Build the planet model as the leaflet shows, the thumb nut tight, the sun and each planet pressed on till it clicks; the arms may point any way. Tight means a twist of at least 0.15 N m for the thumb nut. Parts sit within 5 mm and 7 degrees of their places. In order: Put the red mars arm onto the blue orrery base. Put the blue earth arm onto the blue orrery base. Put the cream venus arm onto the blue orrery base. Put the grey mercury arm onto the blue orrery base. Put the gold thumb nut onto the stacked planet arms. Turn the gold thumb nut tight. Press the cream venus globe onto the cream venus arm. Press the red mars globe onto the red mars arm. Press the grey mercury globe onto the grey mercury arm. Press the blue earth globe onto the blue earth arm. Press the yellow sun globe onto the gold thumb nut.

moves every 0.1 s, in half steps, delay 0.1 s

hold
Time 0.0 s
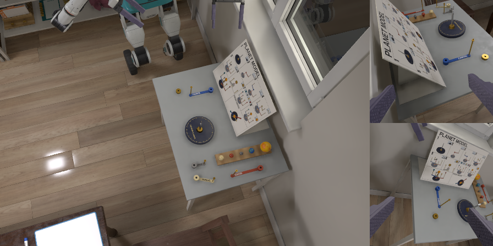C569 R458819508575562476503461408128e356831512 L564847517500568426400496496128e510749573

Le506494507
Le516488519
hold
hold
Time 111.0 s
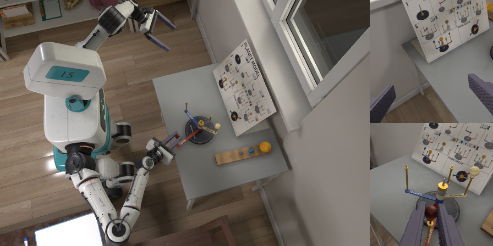C569 R503865376553553567578502437021e448806262 L492847499572568483480496402128e437753453

R502512500500500502500
R502510500
R500512500
R500512500
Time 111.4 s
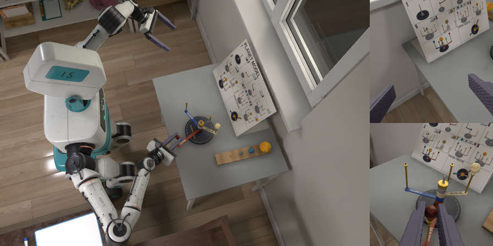C569 R503867376552553567578503437021e448807262 L492847499572568483480496402128e437753453

R500512500
R500512500
R500514500
R500518500
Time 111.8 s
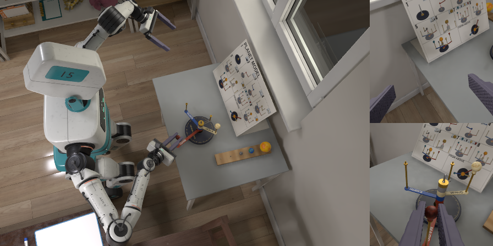C569 R503869376552552567578503437021e449808262 L492847499572568483480496402128e437753453

R502524500
R502526500
R502502500498500502500
hold
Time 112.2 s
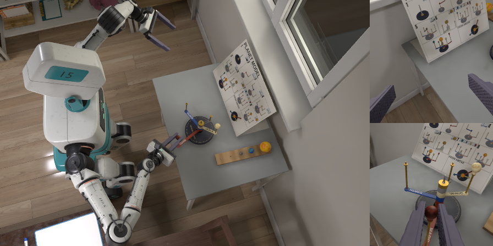C569 R503869376553551568578503438021e449810262 L492847499572567483480496402128e437753454

hold
hold
hold
hold
R502498502498500502500
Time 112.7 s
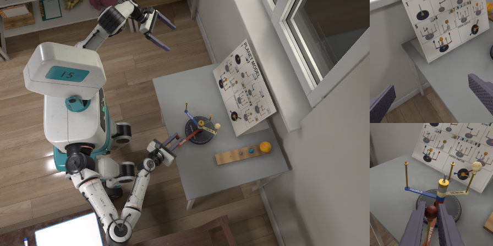C569 R503869376552552568578503438021e449809262 L492847499572568483480496402128e437753453

R502494502
hold
hold
R500500500500500500500
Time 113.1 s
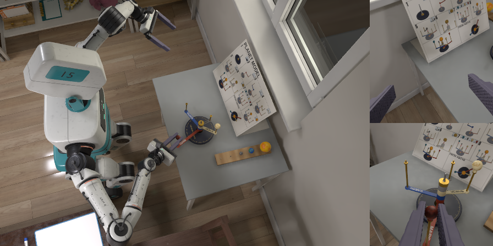C569 R503869376551553567578504438021e449807262 L492847499572568483480496402128e437753453

hold
hold
hold
R500500500500500500515
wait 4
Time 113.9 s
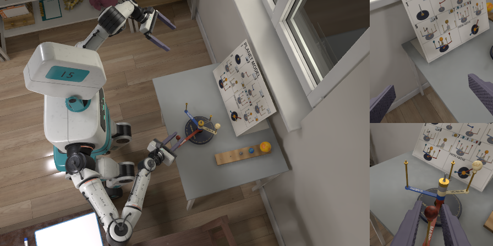C569 R503869376551553567578503438036e449807262 L492847499572568483480496402128e437753453

hold
R500480500
R502460502502500500500
R502446502
R500444500e484478493
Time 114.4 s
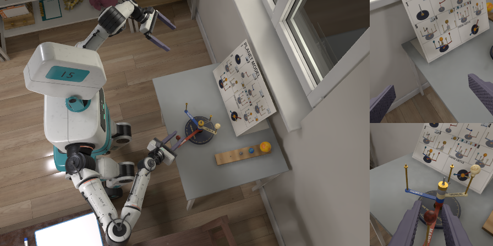C569 R503865376551553568578504438036e448805262 L492847499572568483480496402128e437753453

R498448500
R500462500
R500480500
R500494500
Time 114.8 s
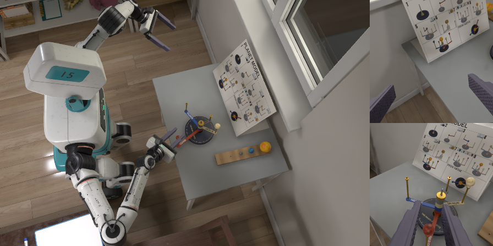C569 R503854376551553568578504438036e445800261 L492847499572568483480496402128e437753453

hold
hold
B504500500
B517500500
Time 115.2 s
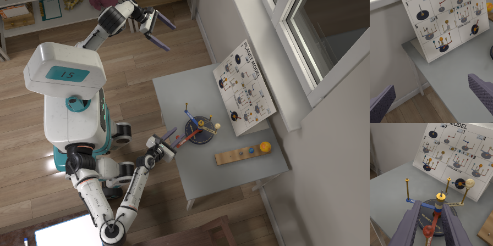C569 R503853376551553568578504438036e445800261 L492847499572568483480496402128e437753453

B533500500
B544500501
B545500501
B536500500
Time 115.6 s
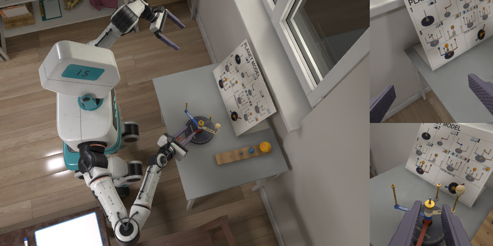C569 R518854378551553568578504438036e457800263 L507847502572568483480496402128e449753455

R498498500 B521500500
hold
R496496499500502498500
R498498498
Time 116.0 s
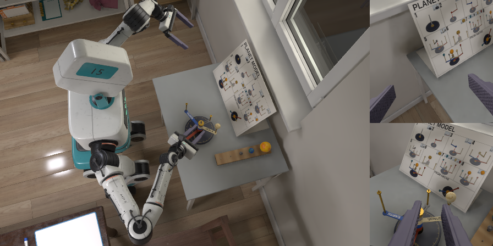C569 R526854379551553568578504438036e468800264 L514847503572568483480496402128e459753457

R500502500500500500500
hold
R500500500
hold
hold
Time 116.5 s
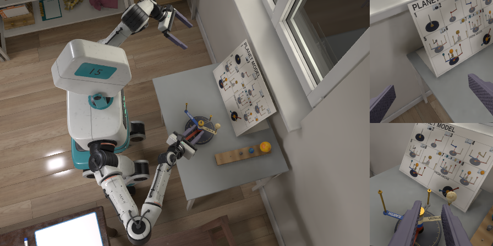C569 R525853379552553568578503438036e468800264 L514847503572568483480496402128e459753457

R504488499500504500503
R512482498500508500500
R541504492500514500500
R574534485498520498500
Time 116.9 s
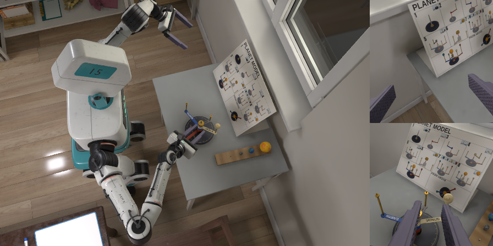C569 R528851379554552565575503434036e468799264 L514847503572568483480496402128e459753457

R592552479498522498500
R596556478500520500500
R598556478500522500500
R598558478500524498500
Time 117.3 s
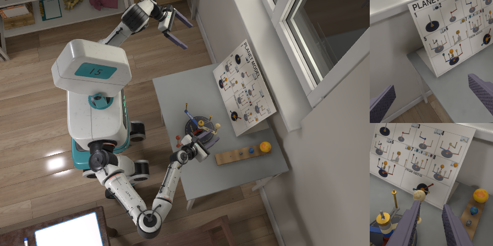C569 R547863374564553556564503423039e476803270 L514847503572568483480496402128e459753457

R596562478498526498500
R591566477498526498500
R585572478500526498500
R581576479500526498500
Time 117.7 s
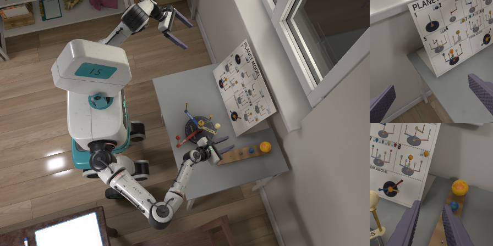C569 R568876370573553542549501413039e486811278 L514847503572568483480496402128e459753457

R576578480498526498500
R568576482498524498500
R552564485500520498500
R534544489500514498500
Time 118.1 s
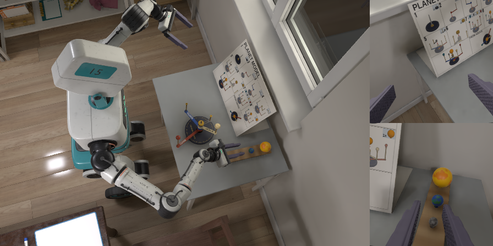C569 R583893366580553528533500405039e493823289 L514847503572568483480496402128e459753457

R517522494
hold
hold
R500500500
R500502500500502500494
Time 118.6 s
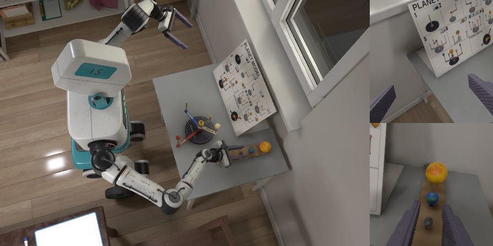C569 R587897365581553524529500404039e495827293 L514847503572568483480496402128e459753457

R500514502
R500526502
R500528500
R498522500
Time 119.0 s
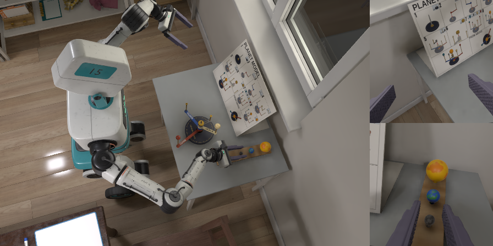C569 R587900365582553523528500404035e495829294 L514847503572568483480496402128e459753457

R498518502
R500518500
R500510500
hold
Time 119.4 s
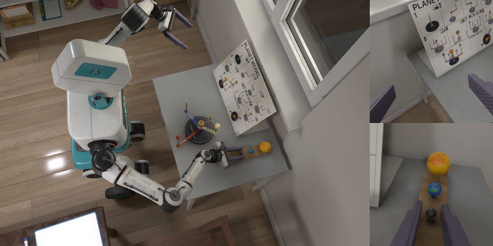C569 R587905365582553523528500404033e495832295 L514847503572568483480496402128e459753457

hold
R500502500500500500467
hold
R500500500
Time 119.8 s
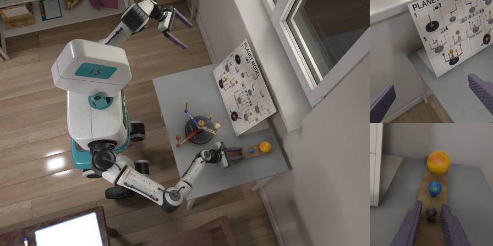C569 R587905365582553524528500404033e495833295 L514847503572568483480496402128e459753457

hold
hold
hold
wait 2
R500480500
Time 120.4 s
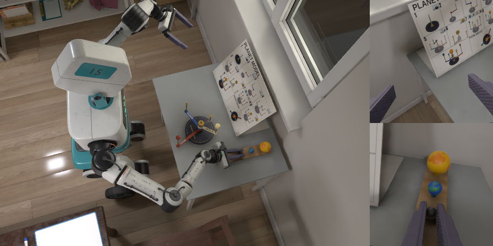C569 R587905365582553524528500404017e495833295 L514847503572568483480496402128e459753457

R496458503500498500500e504466491
R490438510500496500500
R483424518500494500500
R477414527500492500500
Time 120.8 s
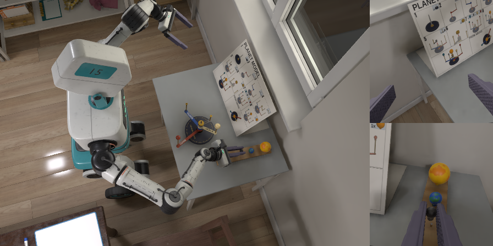C569 R585895367581553525530500404017e495827293 L514847503572568483480496402128e459754457

R475408536500490500500
R474414550500490500500
R473426567500490502500
R471440579500492500500
